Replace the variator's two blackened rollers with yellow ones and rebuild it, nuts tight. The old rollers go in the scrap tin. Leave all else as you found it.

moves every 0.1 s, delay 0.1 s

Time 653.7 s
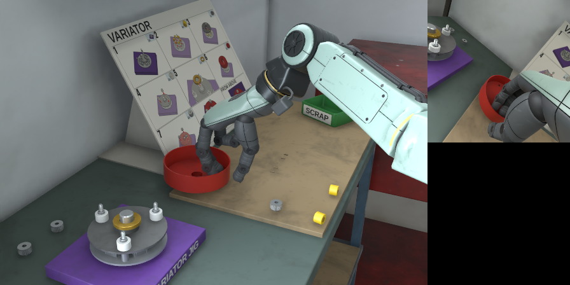C526 R506609448498600502408497540023t519535648i531577650m508577650r487548580e574562363

hold
Rt500502500i500499500m500498500
Rt500505500i500496500m500495500
Rm500495500
Rt500504500i500496500m500495500
Rt500504500i500496500m500495500
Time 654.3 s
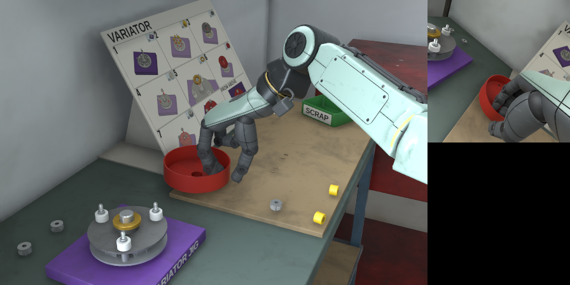C526 R506609448497600502408497540016t519538648i531574650m508573650r487548580e575562363

Ri500496500m500495500
Rt500504500i500496500m500495500
Rt500504500i500496500m500495500
Rt500504500i500496500m500494500
Rt500504500i500495500
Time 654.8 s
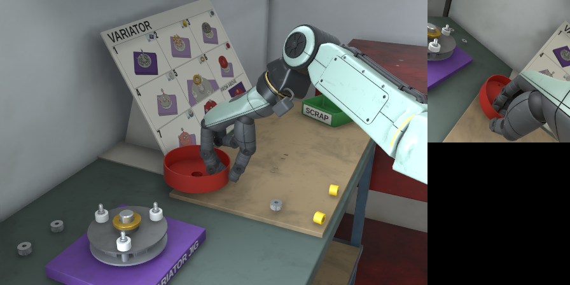C526 R506609448497600502408497540005t519544649i531569650m508566650r487548580e575562363

Rt500504500i500495500m500500499
Rt500501500i499500500m500498499
Rt501512496i499496498m499492497r500500498
Rt503523491i498491496m498487494r500500496
Rt502522491
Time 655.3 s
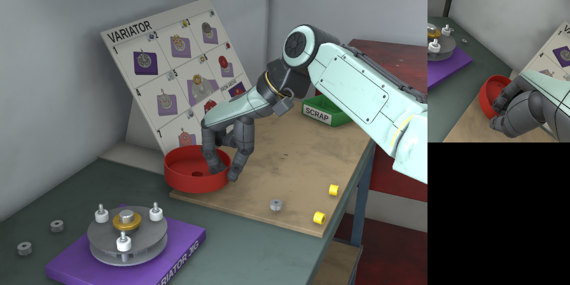C526 R506609448497600502408497540000t519546649i530565650m509564650r487548580e575562363

Ri498490496m499487493r500500496
R501497500r500500497
R501493500t503521492m499488494r500500497
R501490499r500501497
R502489499
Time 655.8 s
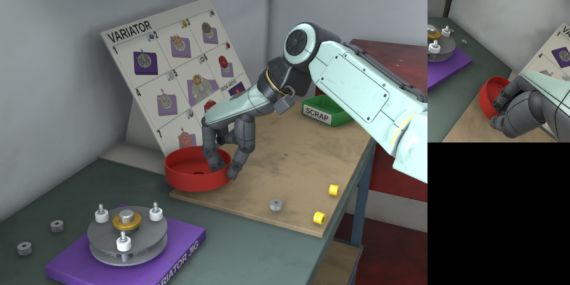C526 R506608448497600502408497540000t520547648i531564650m509563650r487548574e575562363

R502489499r500501497
R501490499
R500493500t503524490i497488495m499486492r500501497
Rt503527488i497487494m499484491
Rt504529487i497485494m499483491r500501498
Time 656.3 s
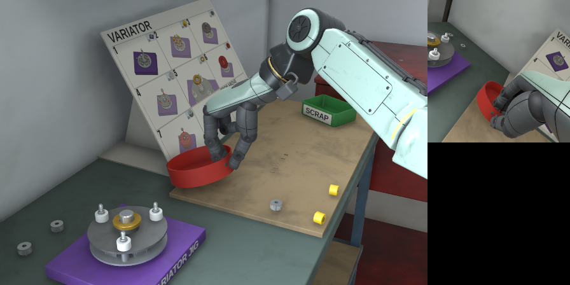C526 R507603448497600502408497540000t519548648i530565650m507563651r487550570e575562363

Rm501483490r500502498
R500499500500500499500i497484493
R500494499502500495500t502529487m495484491
R499489499504499491500
R498486499505497488500
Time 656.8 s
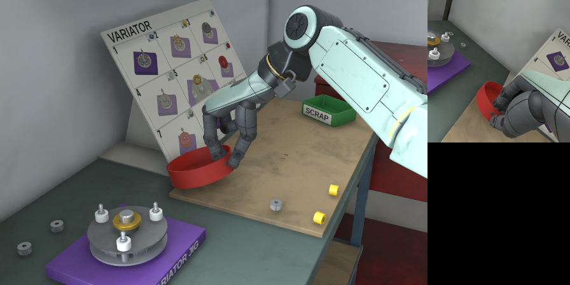C526 R507602448501600502408500540000t520548648i531565650m511563651r487552567e574561364

R498486499506497486500
R498487499506498485500m499482490
R499488499506498485500
R500489499506497485500
R500490499506497486500
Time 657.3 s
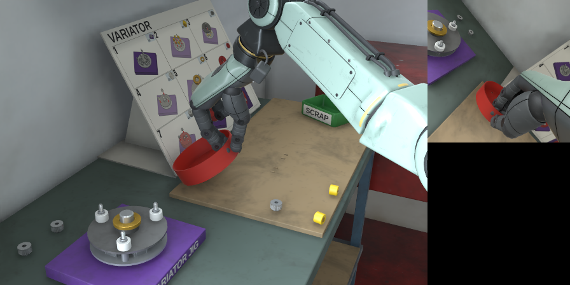C526 R508595448527595513409520537000t520548648i531564650m510563651r487552567e567559366

R500491498505497486500
R500492498505498485500
R499493498506498486500
R499495498506497486500
R500495498505497486500t503528487i497486494
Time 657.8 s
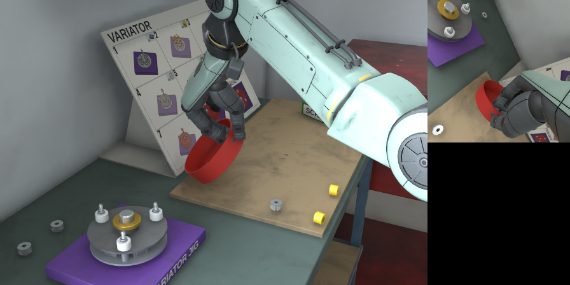C526 R509590448551583525416541536000t520548648i531564649m511563651r487552567e560557366

R500496498505498487500
R500497498505498487500
R499498498505498487500
R499498498505498488500i496487494m495481489
R500499498505497488500
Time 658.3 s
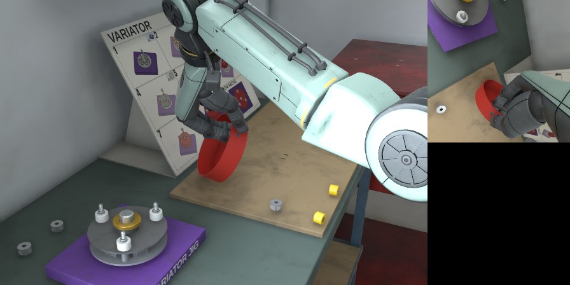C526 R510588447569564535427558537000t520548648i531564649m511563651r487552567e553555365

R500500497505497488500
R500500497505498489500
R500501498504498490500
R499502498504498490500
R499502498504498490500
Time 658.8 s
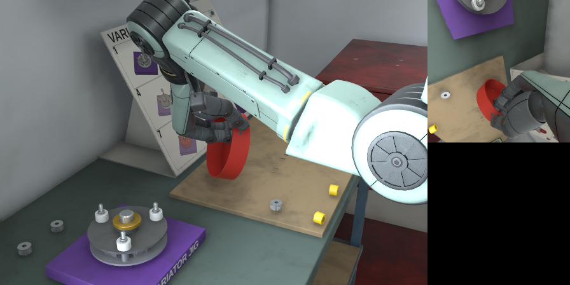C526 R510587446579545543440569539000t520548648i530564649m510563651r487552567e549554363

R499502499504498490500
R499502499504498491500
R500502498504499491500
R500503498504499492500
R499503498503498492500t504528488m496480488
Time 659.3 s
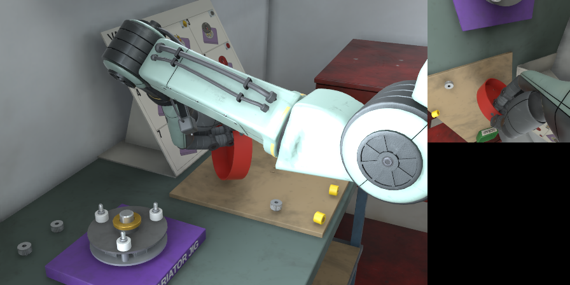C526 R510587446584526547452577543000t520548648i530564649m510563651r487552567e546553362

R498503498503498492500
R498502498503498493500
R499501499502499496500
hold
hold
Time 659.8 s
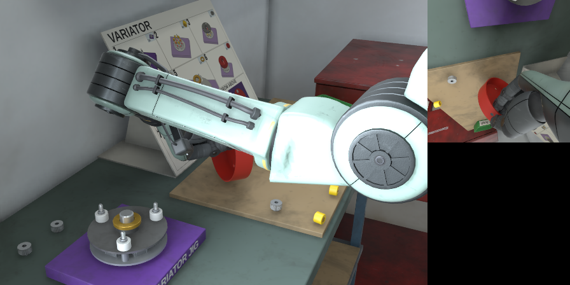C526 R509588445585512551461580546000t519548648i530564649m509563651r487552567e543552361

R500501500
R500504500
R500505500
R500505500
R500504500
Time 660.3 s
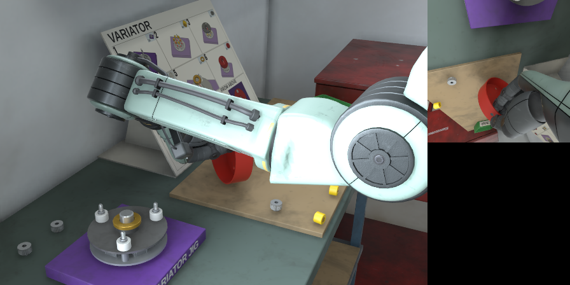C526 R509590445585512551461580546000t519548648i530564649m509563651r487552567e543552361

R500503500
hold
hold
Ri498488495
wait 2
R500500500
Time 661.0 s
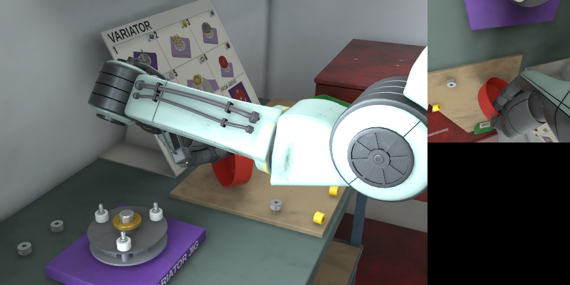C526 R509591445585512551461580546000t519548648i530564649m509563651r487552567e543552361

R500501500
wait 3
Rt503522491i498491496m498485491
Rt501508498i500497499m499495498
Rt500499500i500501500m499500500
R499501500m499501500
Ri500501500m499501500
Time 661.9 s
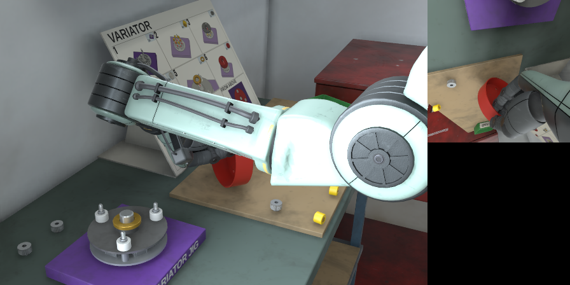C526 R509591445585512551461580546000t520546649i531564649m509563651r487552567e543552361

Rt500500499i500501500m500501500
Rt500498500i500503500m499503500
Rt500494499i500507500m500509499r500498504
Rt500489500i500511500m500512499r500498506
Rt500492500m500510499r500499506
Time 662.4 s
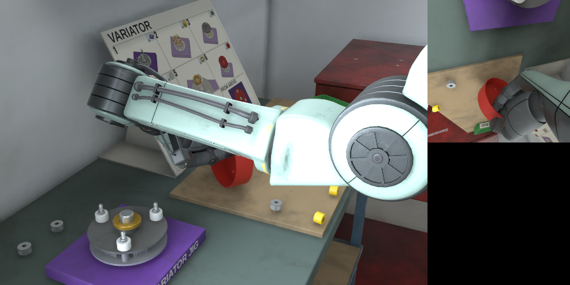C526 R509592445585512551461580546006t519543648i530568649m509567651r487552568e543552361

Rt500496501r500499507
Rr500499506
Rr500498505
Rr500499503
hold
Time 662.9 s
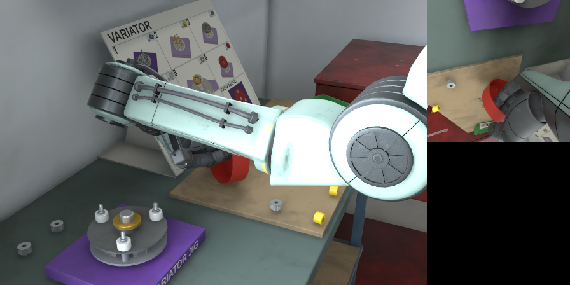C526 R509592445585512551461580546023t519535649i530577649m509577650r487549578e543552361

hold
R498501501
R494502502
R490502500
R487501496
R485499493500500500500
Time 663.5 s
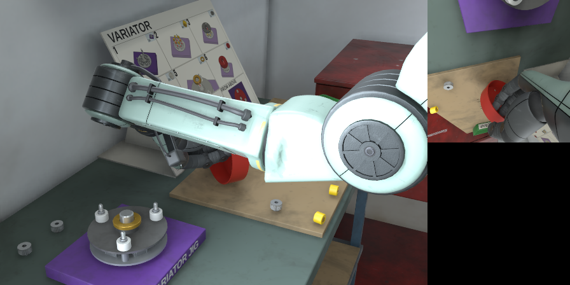C526 R507592446585512551461580546023t519535649i530577649m509577650r487549579e541550362

R485498492
R486497494
R489496495
R493496497
hold
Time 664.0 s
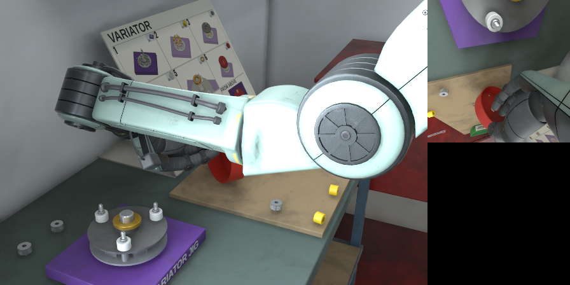C526 R499591442585511551462580546023t519535649i530577649m509577650r487549579e535546362

hold
hold
R498497499500503505500
R495494499499505510500
R494492499499506512500
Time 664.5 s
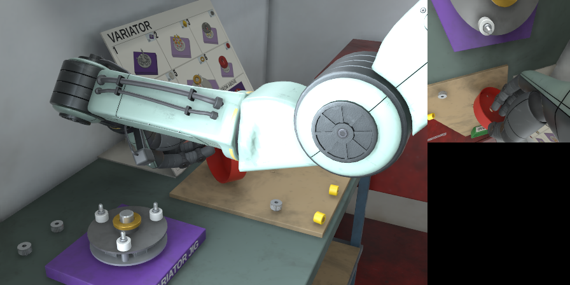C526 R497590442586516548459578547023t519535649i530577649m509577650r487549579e534546362

R495492500499506512500
R496491501499506513500
R497491502499507513500
R498490503499507514500
R499489503499508514500
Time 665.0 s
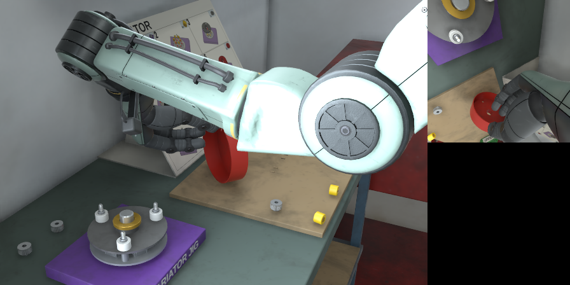C526 R495586441584539537447567551023t519535649i530577649m509577650r487549579e536546364

R500489504499508514500
R501489505499508515500
R502489505498508516500
R503489506498508515500
R504489506499508515500
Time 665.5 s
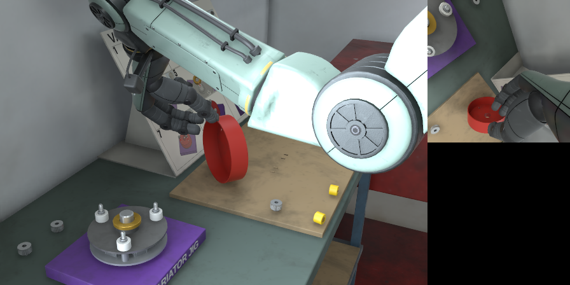C526 R495581443574563524437551559023t519535649i530577649m509577650r487549579e540548367

R506489506499508516500t500499499i500502500m500502500
R507490506499508516500t500495499i500505500m500505500
R508490507499508516500t500492500i500508501m500508500
R510491507499508516500t500490500i500509500m500509500
R510492508498508516500i500507500
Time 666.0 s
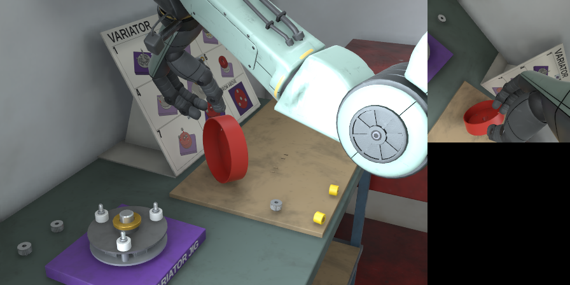C526 R498576446554583513434532568034t519530648i530583650m509583650r487549579e547551369

R511493507498509516500
R513494507499509516500
R513495507499508516500
R514497506499508515500
R515498506498508515500
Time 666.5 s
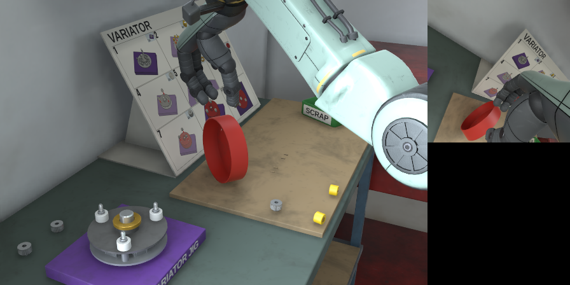C526 R503573450526596504438513578045t519524648i530588650m509588650r487549579e557555370

R515499506498508516500
R515499506498508516500
R515500507497507515500
R514502510494506514500
R514504513491504513500
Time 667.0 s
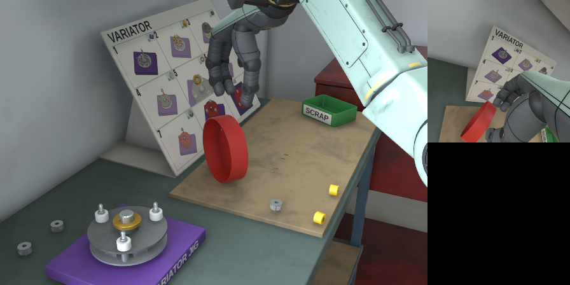C526 R510573453497600497448501586045t519524648i530588650m509588650r487549579e568559367

R514505515490504513500
R514506515490504514500
R513507513490504514500
R513508512490504514500
R513511512490504514500
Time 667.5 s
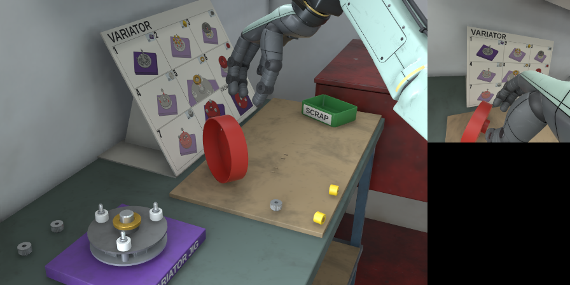C526 R516576460470593480454505589045t519524648i530588650m509588650r487549579e575558372

R512513511490504513500
R511513510491504513500
R510514509491504514500
R508516507490504514500
R507516506490504514500
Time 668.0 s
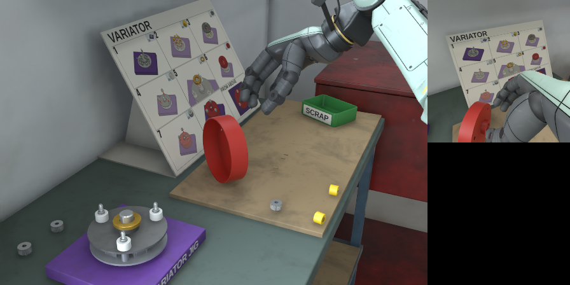C526 R521583465446577466458510590045t519524648i530588650m509588650r487549579e582558376

R506517505490504513500
R505517504490504513500
R504517502490504514500
R503517501490504514500
R501517500490505513500
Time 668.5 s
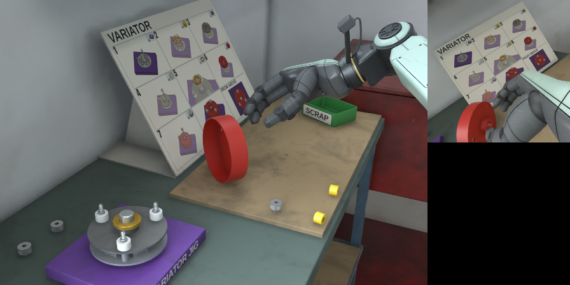C526 R523591467425551457461518590045t519524648i530588650m509588650r487549579e586557378

R499517499490504513500
R497517498490504513500
R496516497490504513500
R495514495491504512500
R494511495492504510500
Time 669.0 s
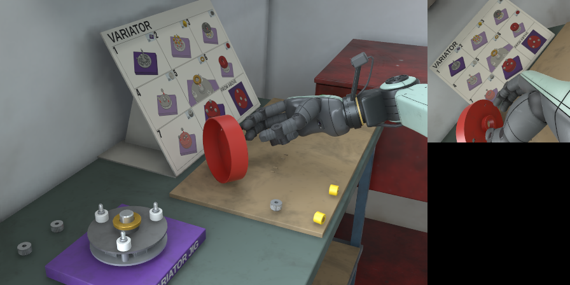C526 R521599466413522456462525589045t519524648i530588650m509588650r487549579e587555382

R496506497495502506500
R499502499
R500500500
hold
R499500499
R496502498
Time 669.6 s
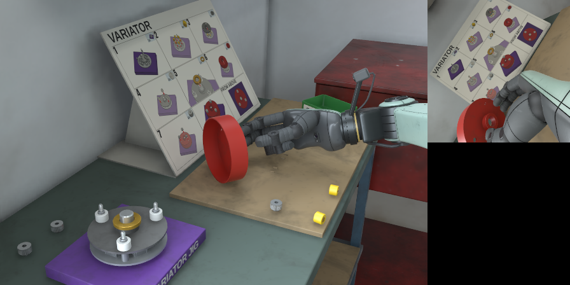C526 R520601465410512457462528588045t519524648i530588650m509588650r487549579e587554384

R492503496
R490503495
R490503495
R491502496
R493501497
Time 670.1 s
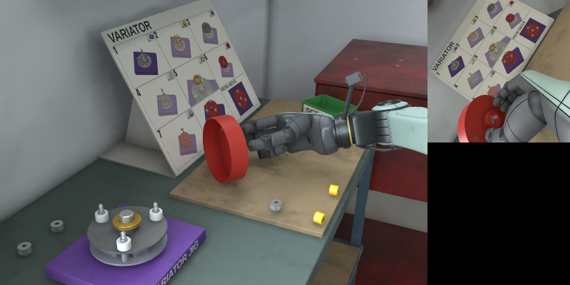C526 R516602463410512457462528588045t519524648i530588650m509588650r487549579e586555382

R496501498
R497501498
R497500498
R497499498
R498499499
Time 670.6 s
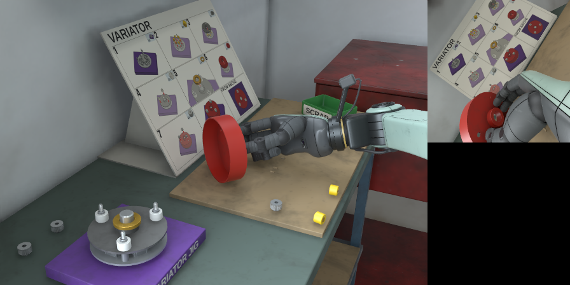C526 R513603462410512458462528588045t519524648i530588650m509588650r487549579e585555381

R498498499
R497498499
R497499499
hold
hold
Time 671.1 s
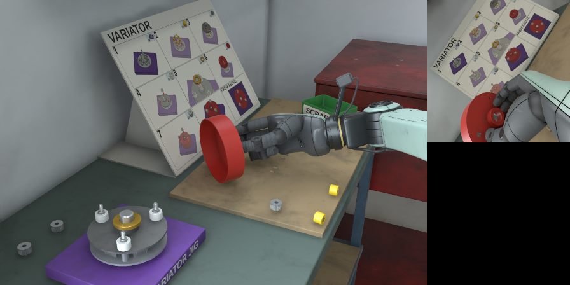C526 R512602461410512457462528588045t519524648i530588650m509588650r487549579e584556380

hold
Rt500504500i500498500m500497500
Rt500505500i500496500m500495500
hold
Rt500504500i500496500m500495500
Rt500503500i500496500m500495500
Rt500503500m500495500
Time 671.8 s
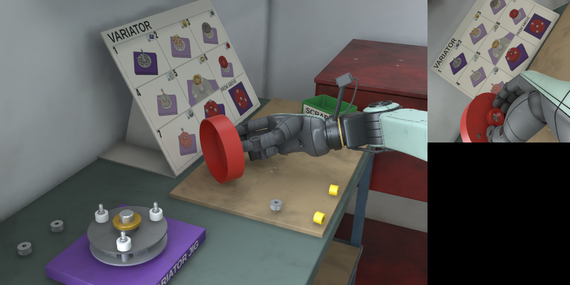C526 R512602461410512457462528588035t519529648i530584650m509583650r487549579e584556380

Rt500503500i500496500m499500500
Rt500498500i500496500
Rt500498500
R500500499t501504499i500499500m500497499
Rt501514497i500497499m500493498r500500497
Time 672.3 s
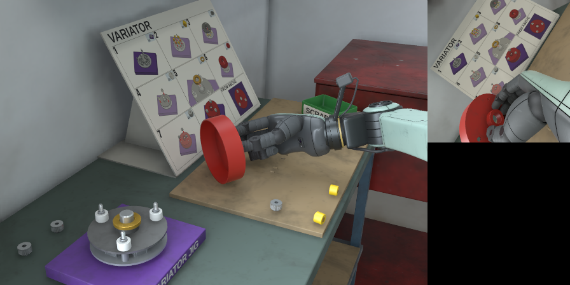C526 R512602461410512458462528588032t519529649i530579650m508581650r487549579e584556380

Ri499496499r500500496
Rt501510498
Rt501512498i499494499m500493498r500500497
Rt501514497i499493498m500492497r500500497
Rr500500497
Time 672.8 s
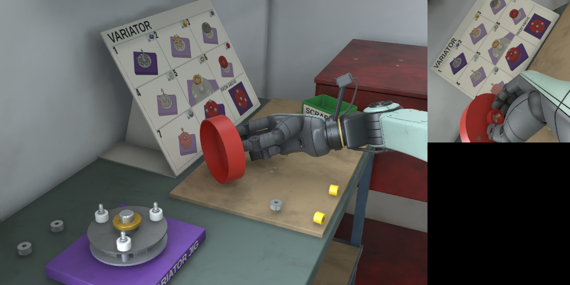C526 R512602461410512458462528588028t519532648i530579650m508580650r487549575e584556380

Rt501516496i499492498m500491497r500501497
R500497500501500499500t501517496i499492498r500501497
R499492500502500497500r500501497
R499488500504499494500t501518496i499491498m499490497r500501497
R499488498506499490500t502519495
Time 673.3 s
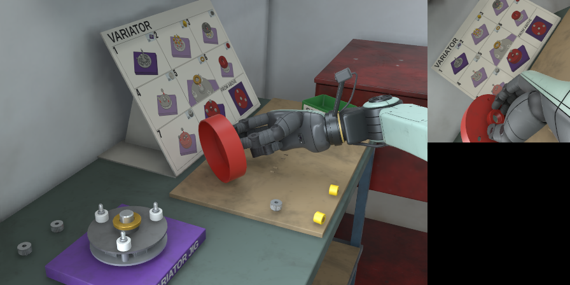C526 R512600461411517458463527589027t519532648i530578650m508580650r487550570e584557378

R498488498507499488500t502521494i499490497m500488496r500501498
R497490498507498488500t502522493r500502499
R497492498508498488500t501521494i499494498m500484494
R497494497508498487500
R497494497508498487500
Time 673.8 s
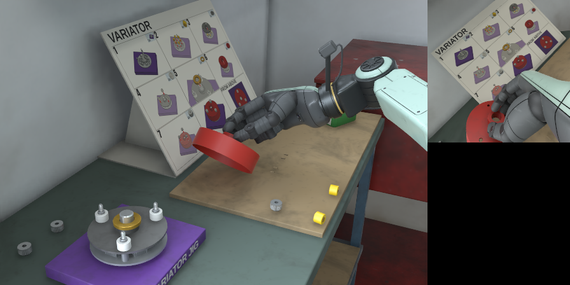C526 R511596460419543459466523591023t520535648i530574649m508581650r487552568e583559372

R497494497508498487500
R496496496508498487500
R495497496508499487500
R495497496508499487500
R495497496507498487500
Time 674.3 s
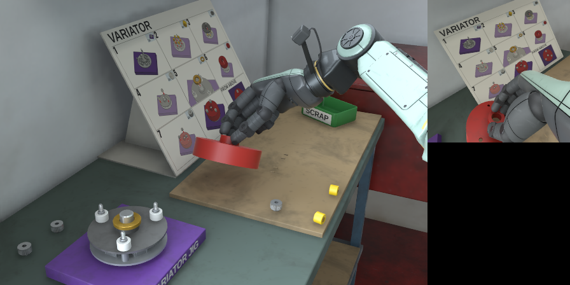C526 R509595458435568466469517594023t520535648i530574649m508581650r487552568e581561367

R495499495507498487500
R495500495508498487500
R495501495508498487500
R494502495508499486500
R494503495508499486500t499520494
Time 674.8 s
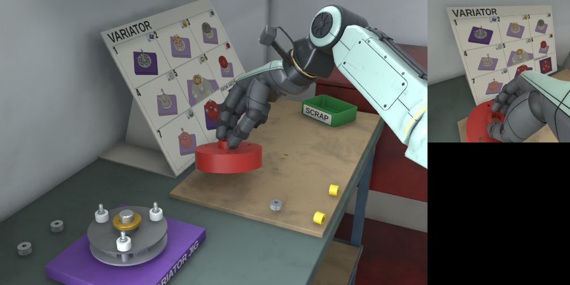C526 R508596456456586476470511595023t520535648i530574649m508581650r487552568e577562364

R494503495508498487500
R494504495508498487500
R494504495508498486500
R494505495508498486500
R494506495508498486500
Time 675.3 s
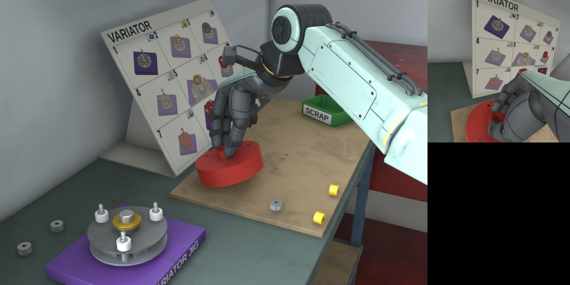C526 R505599454481598489469505595023t520535648i530574649m508581650r487552568e573562361

R494507496508499487500
R494507496508499488500
R495508496506499490500
hold
hold
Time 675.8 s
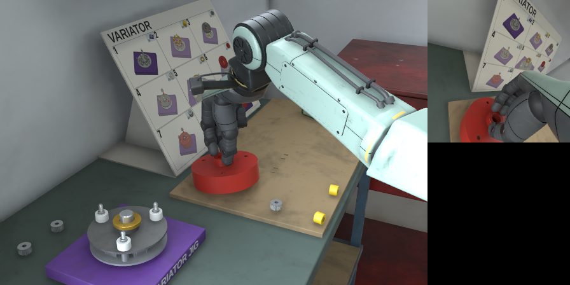C526 R504602453502600502467499595013t518541647i530571648m508575649r487552568e569562359

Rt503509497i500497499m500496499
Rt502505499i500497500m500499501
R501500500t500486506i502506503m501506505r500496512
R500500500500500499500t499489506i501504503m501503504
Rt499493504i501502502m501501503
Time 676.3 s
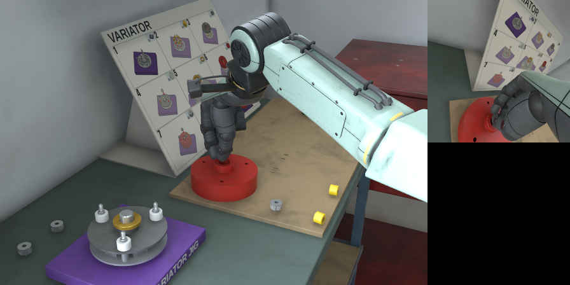C526 R504603453503600502467499595001t520549646i530570649m508569648r487549573e569562358

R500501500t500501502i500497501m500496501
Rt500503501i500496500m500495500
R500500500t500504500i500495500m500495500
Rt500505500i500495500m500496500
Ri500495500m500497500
